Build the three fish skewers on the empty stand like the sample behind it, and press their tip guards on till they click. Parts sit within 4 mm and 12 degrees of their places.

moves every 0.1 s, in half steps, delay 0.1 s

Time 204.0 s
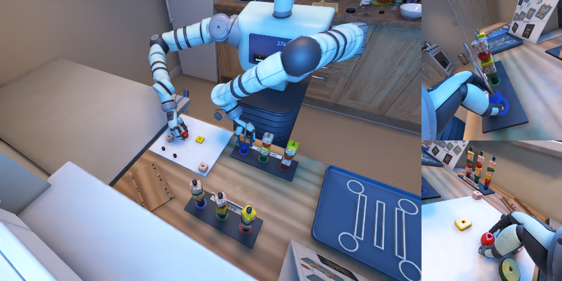C550 R461651387541591491480500402018t512518605i512560605m506537562e434600486 L521648366489590458404501527015t513480605i513443605m505463553e552563367

Rt500505500i500494500 L506494508t500508500i500491500m500501505
Rt501503499i501497499 L506478508t500506500m500500505
Rt501507498i502493498m500500499 L504458509m500500505
Rt501509498i502492498m500500497 L505442511501500502500m500500504
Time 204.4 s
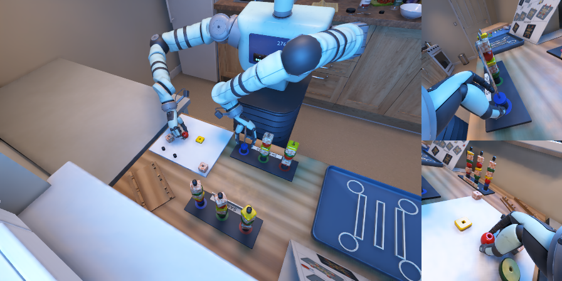C550 R461651387541591491480499402014t513521605i513557605m506537562e434600486 L522645368489590458404501527026t513487605i513434605m505463558e552559367

R503494501t500509498i501492498 L507432512502500504500m500500504
R504476500m500500497 L509418516502502506500
R508456499m500500497 L510406518501504508500m500500501
R523448492t501508498 L511398517501504508500
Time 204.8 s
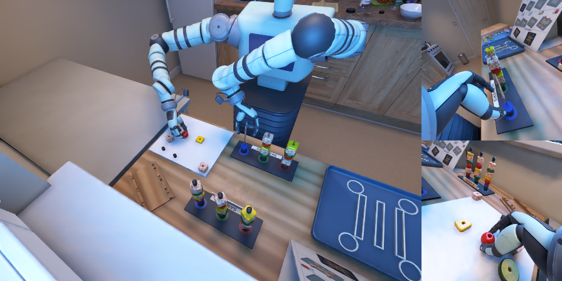C550 R461648387541591491479499402012t512522604i513556605m506537558e433597486 L523629371485590459404497528027t513488605i513433605m505463562e559546368

R542446487m500500497 L515400511504502509500
R562446478 L527414486510500509500e568452480
R577446472 L543432458516496506500
R584444467m500500498 L554462434519492503500
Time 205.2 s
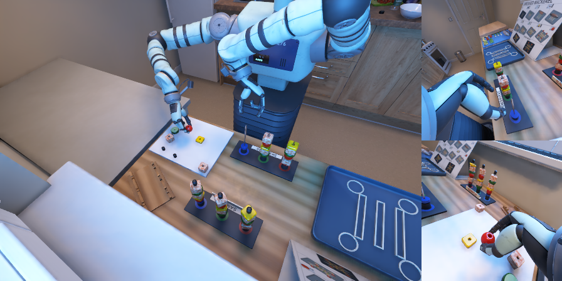C550 R469638384541591491480499402012t513522604i513556605m506537555e432595481 L526611372479590463405490529027t513488605i513433605m505463562e569535367

R584442469 L562488420520490500500
R585444470 L561500418518488497500
R585442470m500501499 L561502418517486495500
R583442471 L558500417517486493500
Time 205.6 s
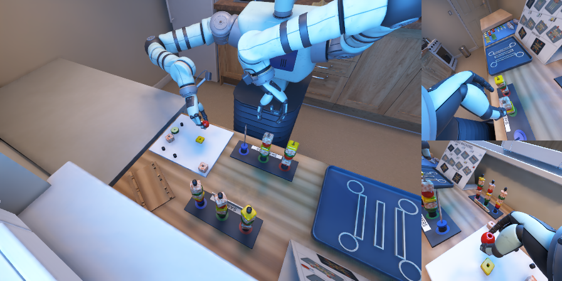C550 R488627377541591491479500402012t513522604i513556605m506537553e433594466 L538607356480595476403485520027t513488605i513433605m505463562e589534358

R586446472 L558500417517486489500
R590454471 L561502418518486486500
R587464470 L560502416518488486500
R575478473 L558502417516488487500
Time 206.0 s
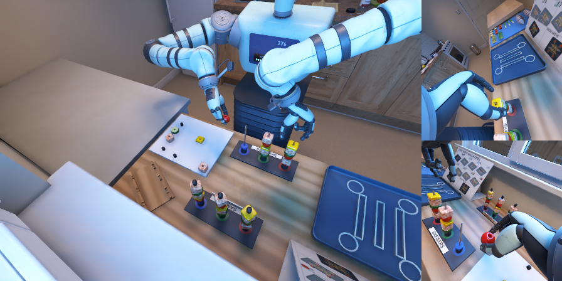C550 R509615370541591491480500402012t513522604i513556605m506538553e440589441 L553608335490599490401491506027t513488605i513433605m505463562e601536353

R561490479 L555502420516488487500
R539496490 L544500436513490490500
R520498496499500498500 L533498454508494492500
R509498501 L521498474505496496500
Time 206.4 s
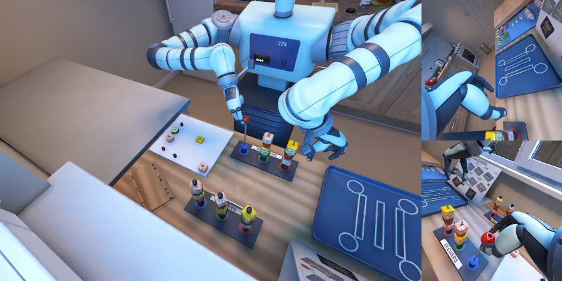C550 R520613365541591491480500402012t513522604i513556605m506538553e445588432 L565609319498600502400498498027t513488605i513433605m505463562e602538352

L512498486
hold
L500496500499500498500
hold
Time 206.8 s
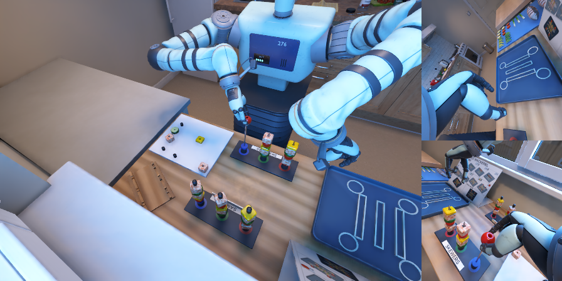C550 R521613365542591491480500402012t513522604i513556605m506538553e445588432 L567609316500600504400500496027t513488605i513433605m505463562e602539352

L501496502500500500500
hold
hold
hold
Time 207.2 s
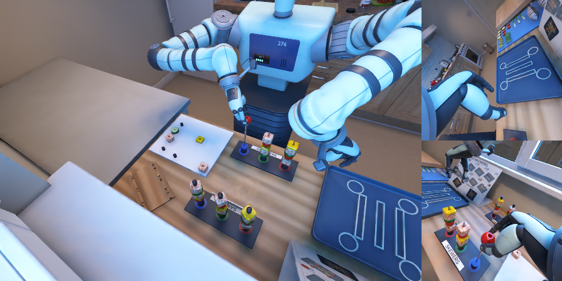C550 R521613365542591491480500402012t513522604i513556605m506538553e445588432 L567609316500600504400500496027t513488605i513433605m505463562e602539352

R499496503 L498498505
R497496503
hold
hold
hold
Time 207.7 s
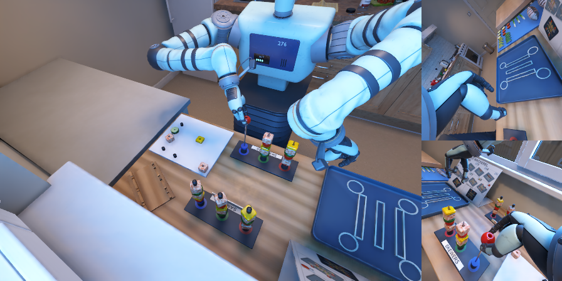C550 R520613366542591491480500402012t513522604i513556605m506538553e445588432 L567609316500600504400500496027t513488605i513433605m505463562e601539352

R501508502t502507498
R503520503
R503524503
R501526502
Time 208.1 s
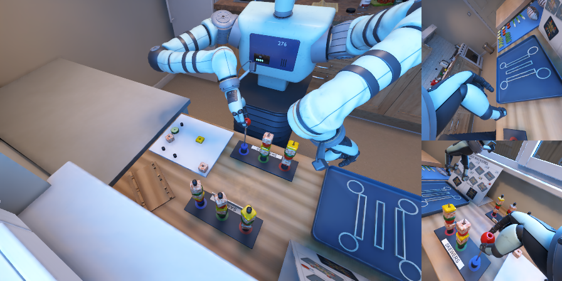C550 R521617366542591491480500402012t514522604i513556605m506538553e445591432 L567609316500600504400500496027t513488605i513433605m505463562e601539352

R501538502
R501554502
R499568503
R500576504
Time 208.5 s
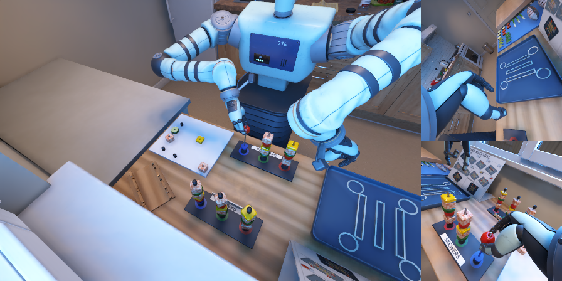C550 R521627365542591491480500402012t514522604i513556605m506538553e446597433 L567609316500600504400500496027t513488605i513433605m505463562e601539352

R502570504
R501558502
R501540502
R502522504
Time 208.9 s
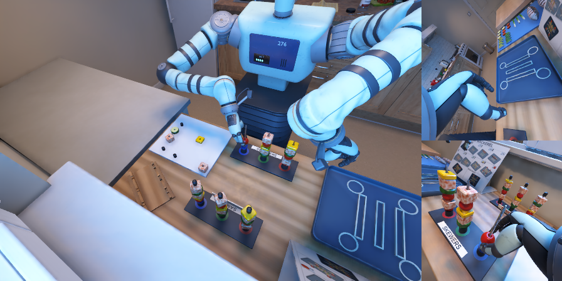C550 R520642366542591491480500402012t514522604i513556605m506538553e447608437 L567609316500600504400500496027t513488605i513433605m505463562e601539352

hold
R501500502
hold
hold
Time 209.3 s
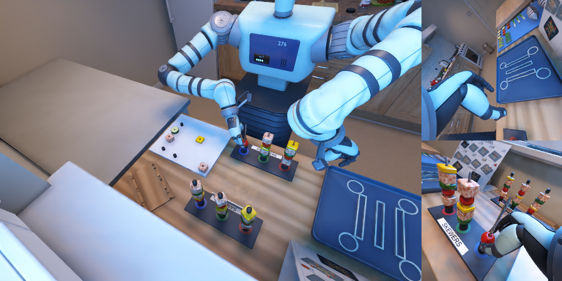C550 R521644366542591491480500402012t514522604i513556605m506538553e448611438 L567609316500600504400500496027t513488605i513433605m505463562e601539352

R499496503t500505499i501494499
Rt500502500i500498500
R499496503t500499500i500501500
R497496503t500499500i500501500
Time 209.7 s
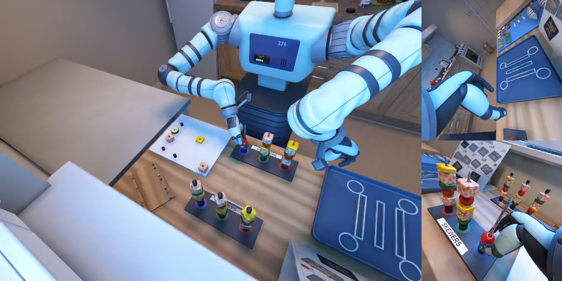C550 R520644366542591491480500402013t514522604i513557605m506538553e447611438 L567609316500600504400500496027t513488605i513433605m505463562e601539352

R494496502t500498500i500502500
R491496504t500498500i500502500
R473496509t500494500i500505500m500500501
R454494515500502500500t500490500i500509500m500499505
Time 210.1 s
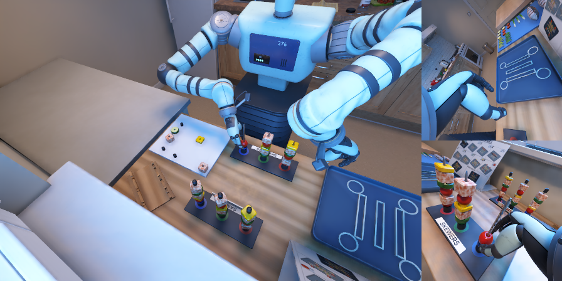C550 R517644366541591491480500402018t514518604i513561605m506538553e445610440 L567609316500600504400500496027t513488605i513433605m505463562e601539352

R437494525499508492500t499491500i500508500m500498506
R420498532496514484500m500499506
R408500539495518483500m499500505
R405502542496522484500i500501500
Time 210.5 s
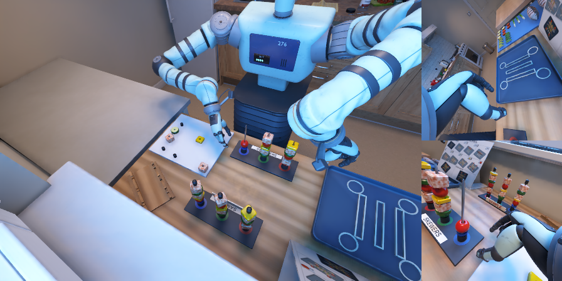C550 R500643372549586485470500405030t513510604i513568605m506536560e437608459 L567609316500600504400500496027t513488605i513433605m505463562e601539352

R408502543498524496500
R412504539505524511500 L501498502
R431510531510520518500
R451518523510516518500
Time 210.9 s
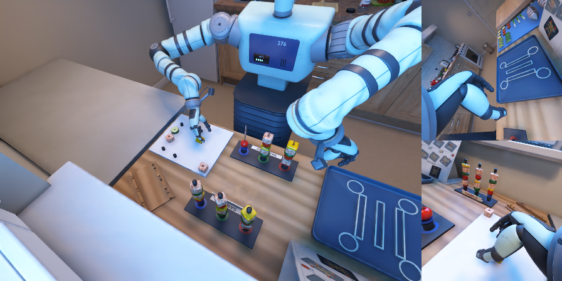C550 R481645380542588479454500411031t513509604i513569605m505536562e434602474 L567609317500600504400500496027t513488605i513433605m505463562e601539352

R472518512507512510500e499496503
R491514504502508504500
R501506502
hold
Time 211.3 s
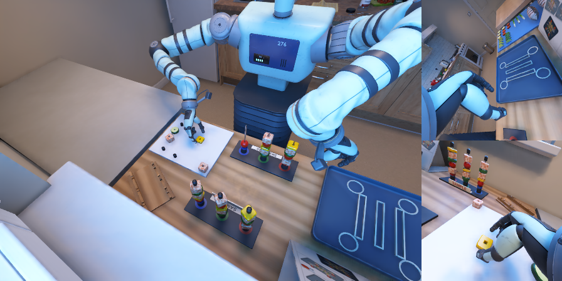C550 R477649382537591478449500414031t513509604i513569605m505536562e434602475 L567609316500600504400500496027t513488605i513433605m505463562e601539352

hold
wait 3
R502496499
hold
hold
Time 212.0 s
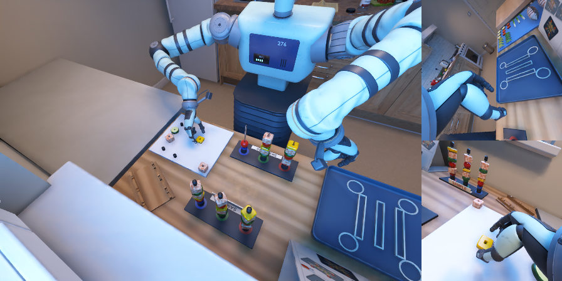C550 R477649381536591478449500414031t513509604i513569605m505536562e434603475 L567609316500600504400500496027t513488605i513433605m505463562e601539352

hold
R503508501t500506500i500495500
R502520499
R500518500500502500500i500495500
R501510502t500504500i500495500
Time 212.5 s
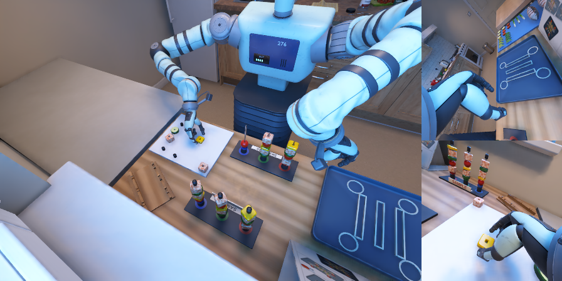C550 R477651381536591478449500414025t513513604i513565605m505536562e434604475 L567609317500600504400500496027t513488605i513433605m505463562e601539352

Rt500504500i500495500
R503500501i500495500
Rt500504500i500494500
Rt500504500i500494500
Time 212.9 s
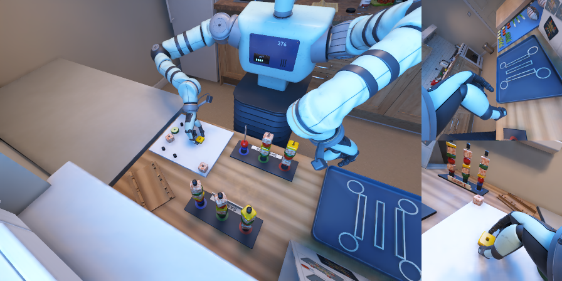C550 R477653381536591478448500414019t513517604i513560606m505536562e434606475 L567609317500600504400500496027t513488605i513433605m505463562e601539352

Rt500501500i500494500
R501500502t499503500i500495499
Rt500507498i501492497m500500498
R502498504t500509498i501492497m501500497
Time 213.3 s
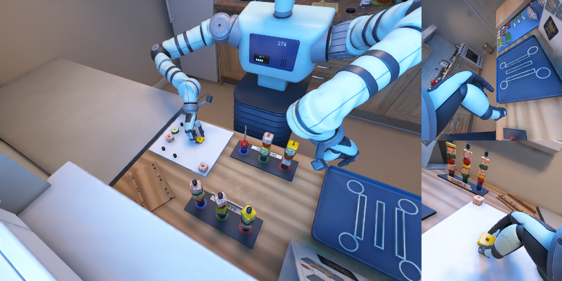C550 R477653381536591478448500414016t513518605i513557605m505536561e434605475 L567609316500600504400500496027t513488605i513433605m505463562e601539352

R503480501t500510498i501491498
R506458500t500508499i501493499m500500497
R517446495t500505499i500495499
R533442490i500495499m500500498
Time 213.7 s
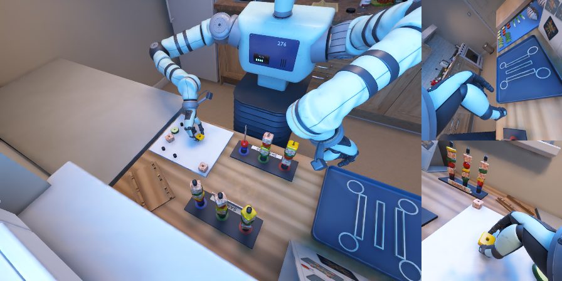C550 R478646380536591478448500415016t513519604i513557605m505537558e434602473 L567609317500600504400500496027t513488605i513433605m505463562e601539352

R551436483500498500500
R564432477
R570432477
R570430477
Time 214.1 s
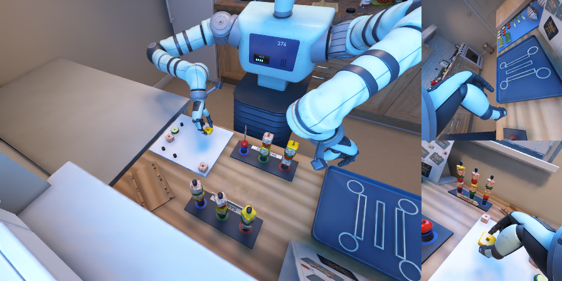C550 R491632376536591478449500414016t513518604i513557605m506536557e435599459 L567609316500600504400500496027t513488605i513433605m505463562e601539352

R572430476t500507499i501493499
R572432476500498500500t500508499m500501499e525456411
R578442474i501492498m500501498
R582454472t501509499i501491498
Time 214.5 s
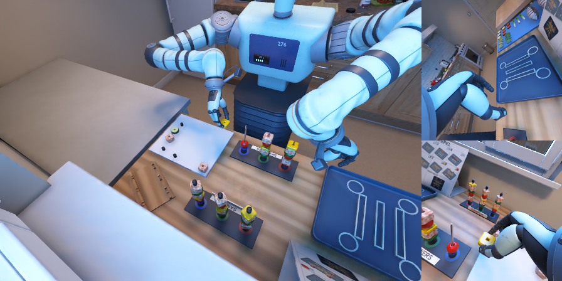C550 R505619371536591479449500414016t513519604i513557606m506537556e438592445 L567609316500600504400500496027t513488605i513433605m505463562e601539352

R570472477m500500498
R556488483t501509498m500500498
R537496489
R520498496t500508498i501492498
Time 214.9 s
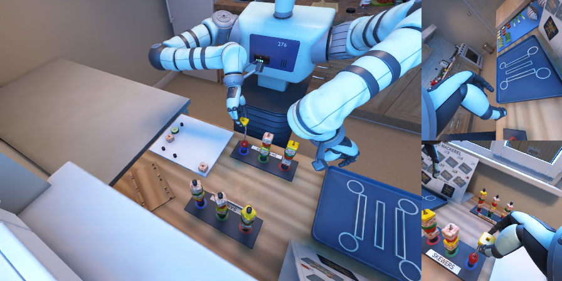C550 R519615366536591479449500414016t513519605i513557606m506537553e448586428 L567609316500600504400500496027t513488605i513433605m505463562e601539352

Rt500506499i501493499
Rt500504499i501495499m500500501
Rm500500503
hold
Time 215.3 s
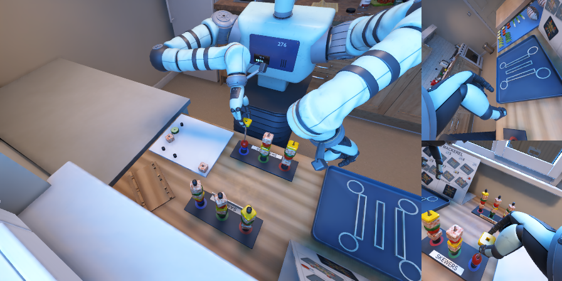C550 R521615366536591479449500414016t513518604i513557606m506537554e449586426 L567609316500600504400500496027t513488605i513433605m505463562e601539352

hold
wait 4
R500500500
R499504498501498502500
R499510498
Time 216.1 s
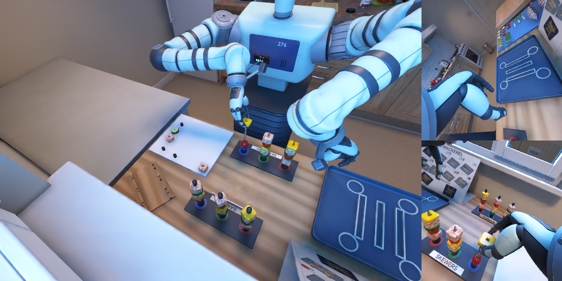C550 R520615365537591479449500414017t513518604i513557606m506537556e449586426 L567609316500600504400500496027t513488605i513433605m505463562e601539352

R500518500
R501524502
R502530504
R500548504t501506499m500499501
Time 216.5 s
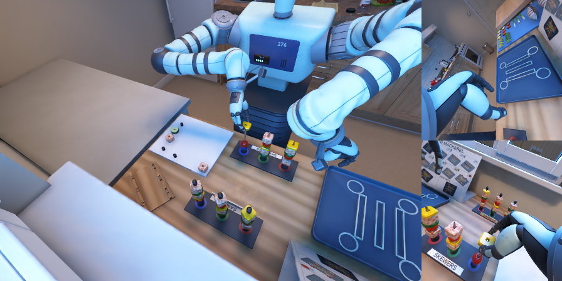C550 R520619365536591479450500413017t513518604i513557606m506537556e449590426 L567609316500600504400500496027t513488605i513433605m505463562e601539352

R500564504
R499566503
R501556502
R502538504
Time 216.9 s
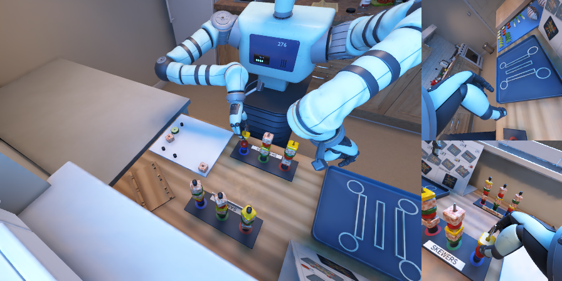C550 R520634365536591480450500413016t513518604i513557606m506536557e450602429 L567609316500600504400500496027t513488605i513433605m505463562e601539352

R502520504
hold
hold
hold
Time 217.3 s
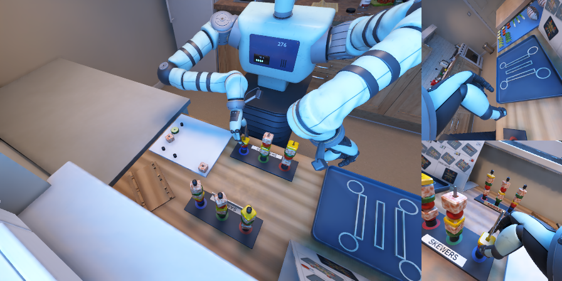C550 R520639365536591479450500413016t513518604i513557606m506536557e450604430 L567609316500600504400500496027t513488605i513433605m505463562e601539352

R499498503t500503500i500498500
R497498503t500499500i500499500
Ri500501500
R498498505t500498500i500501500
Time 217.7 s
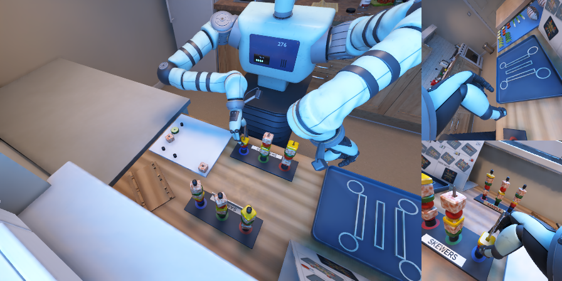C550 R520639365536591479450500413018t513517604i513558606m506536557e450604430 L567609316500600504400500496027t513488605i513433605m505463562e601539352

R496498506t500498500i500502500
R492496508t500497500i500503500
R478494514t500492500i500510500m500500502
R461492521500502500500t500494500m500500504
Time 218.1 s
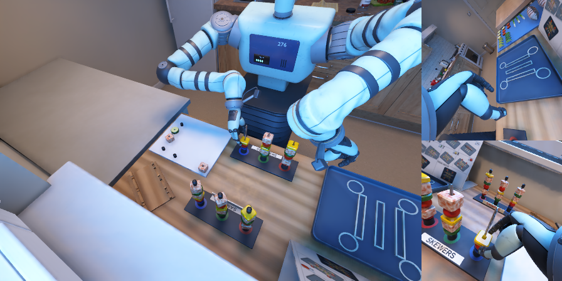C550 R518639366536591479450500413022t513514604i513561606m506536557e449604431 L567609316500600504400500496027t513488605i513433605m505463562e601539352

R440494528502502499500t500497500m500500504
R423496528505504496500i500502499m500500503
R411500527508504494500
R404502523510504493500
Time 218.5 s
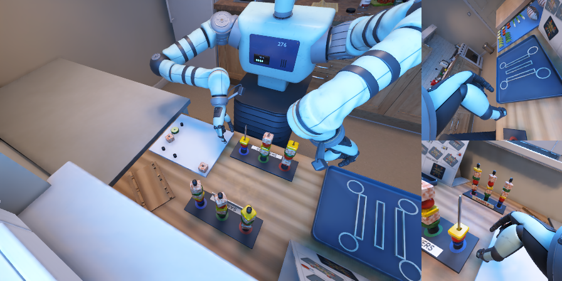C550 R501638372538591482448505415030t513510604i513569605m506536561e439600448 L567609316500600504400500496027t513488605i513433605m505463562e601539352

R402502524512506493500
R402502524510506493500m500500501
R402502524505508496500
R404502525500510500500
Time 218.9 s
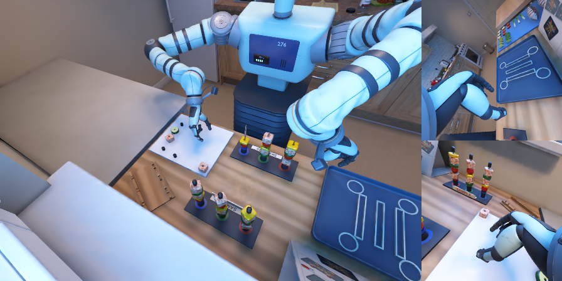C550 R481639376542590486445513417030t513510604i513569605m506536562e434595461 L567609316500600504400500496027t513488605i513433605m505463562e601539352

R404502525497514503500
R404502525494516507500
R407504526491516508500
R411504525489518511500
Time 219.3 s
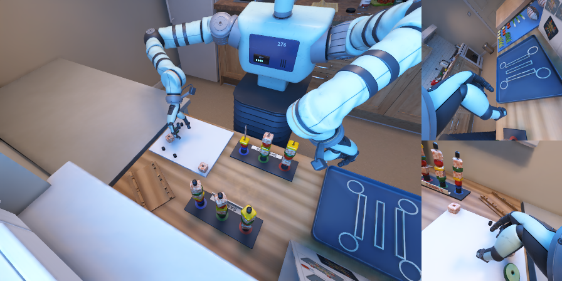C550 R460640381537590479437508423030t513510604i513569605m506536562e432590477 L567609317500600504400500496027t513488605i513433605m505463562e601539352

R431512521491516508500
R452518514494512507500
R475518508497508503500e502504504
R493514503
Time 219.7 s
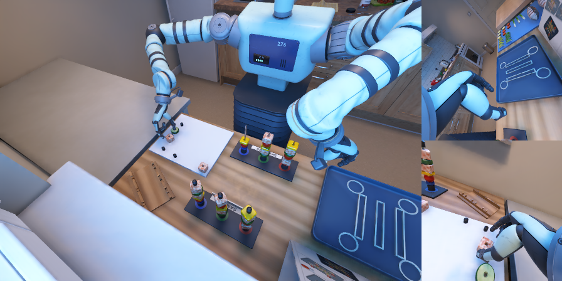C550 R445644385530591470429500430030t513510604i513569605m506536562e432589486 L567609317500600504400500496027t513488605i513433605m505463562e601539352

R501506502
hold
hold
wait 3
R504496498
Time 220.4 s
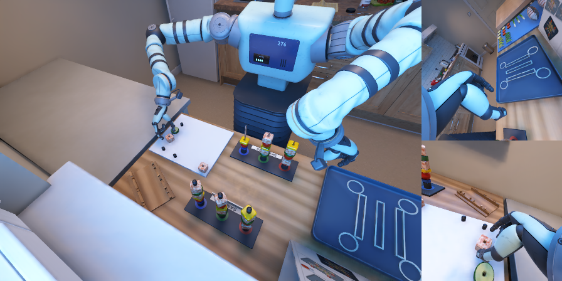C550 R444646385530591470428500430030t513510604i513569605m506536562e432589486 L567609317500600504400500496027t513488605i513433605m505463562e601539352

hold
hold
hold
R504512500500502500500t500505500i500495500
R504528498501504502500
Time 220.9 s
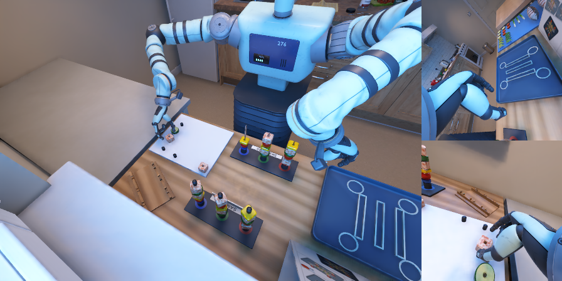C550 R445646385530591470428500430030t513510604i513569605m506536562e432589486 L567609317500600504400500496027t513488605i513433605m505463562e601539352

R502524499t500505500i500495500
R503514501t500504500i500495500
R503506501t500504500
Rt500504500i500496500
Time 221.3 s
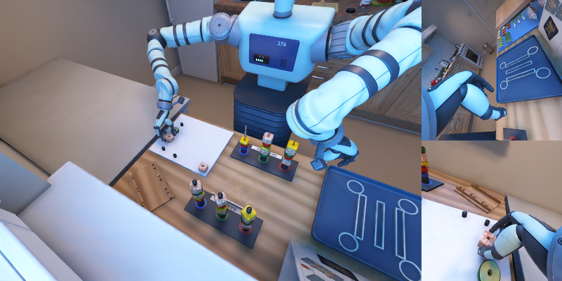C550 R445651384529591470427500432022t513515604i513563605m506536562e432593485 L567609316500600504400500496027t513488605i513433605m505463562e601539352

Rt500504500i500496500
Rt500504500i500496500
Rt499500500i500501500
R503494501t500504499i501497499m500500499
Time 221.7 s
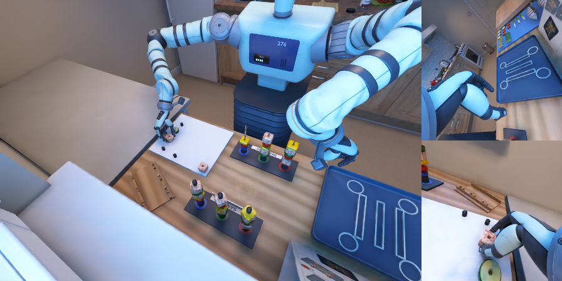C550 R445651384528591469427500432016t513519605i513559605m506536562e432594484 L567609317500600504400500496027t513488605i513433605m505463562e601539352

R503476501t500508498i501493498m500500497
R506456500
R526450495500498500500i501493499m500500497
R547450489500494500500t501506499m500500497
